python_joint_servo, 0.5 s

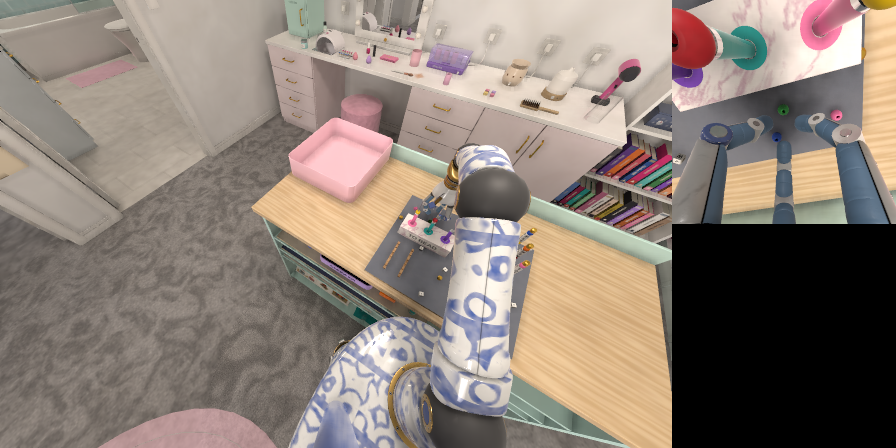R joints -27 51 -18 73 16 59 -38, 611 157 60, 0 -1 -100, 72 70 0, 29, tips 0 -22 146, 19 11 147, -19 11 147. Torso joints 503. Base. Camera -1 190 716, 47 31 -83, 55 -83 0
arm.servo_j([-0.463, 0.887, -0.316, 1.271, 0.279, 1.025, -0.657])
arm.gripper.move(0.029)
arm.move_thumb(0.000, -0.022, 0.146)
arm.move_index(0.019, 0.011, 0.147)
arm.move_middle(-0.019, 0.011, 0.147)
torso.move(0.503)
base.move(0.000, 0.000, 0.000)

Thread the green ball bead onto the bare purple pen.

arm.servo_j([-0.470, 0.899, -0.304, 1.327, 0.284, 0.957, -0.660])
arm.move_middle(-0.018, 0.011, 0.147)
